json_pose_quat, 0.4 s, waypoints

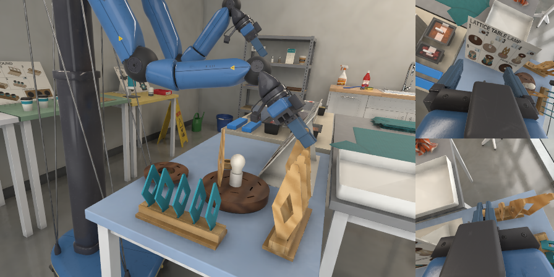R 719 -259 226, 66 -27 -70, -38 -93 0, 8. L 582 199 435, 65 -2 -76, -3 -100 0, 94. Camera 580 -894 409, -17 94 -31, 98 20 7
{"right": {"position": [0.719, -0.259, 0.226], "rotation": [0.077, 0.904, -0.175, 0.382], "gripper": 0.008}, "left": {"position": [0.582, 0.199, 0.435], "rotation": [0.006, 0.937, -0.014, 0.348], "gripper": 0.094}}

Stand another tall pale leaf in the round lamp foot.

{"right": {"position": [0.648, -0.194, 0.238], "rotation": [0.095, 0.893, -0.218, 0.382], "gripper": 0.000}, "left": {"position": [0.582, 0.200, 0.435]}}
